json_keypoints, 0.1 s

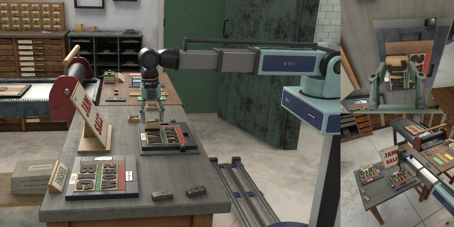R 737 49 932, -7 0 -100, -100 1 7, 54. Camera 861 1327 1395, -14 -94 -32, -99 14 3
{"arm": {"points": [745.6, 48.8, 1051.8, 773.6, 48.4, 929.4, 700.0, 49.5, 934.9]}}

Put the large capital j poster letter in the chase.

{"arm": {"points": [745.6, 48.9, 1046.8, 768.2, 48.5, 924.8, 705.4, 49.4, 929.5]}}
